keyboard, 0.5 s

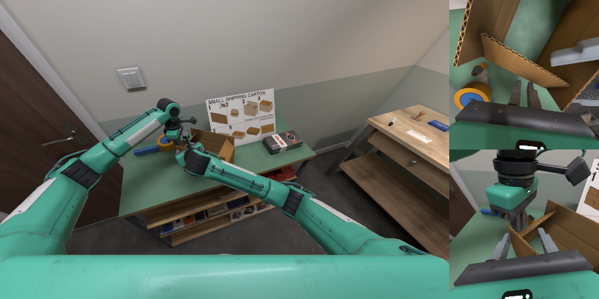R -178 506 458, -43 50 75, 82 -14 56, 60. L -223 548 502, 1 99 -11, 1 -11 -99, 13. Base. Head 0 48. Camera 689, 0 75 67, 100 0 0

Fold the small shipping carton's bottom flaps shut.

R> d2 f33 w11 k4 j6 L> d1 r1 s1
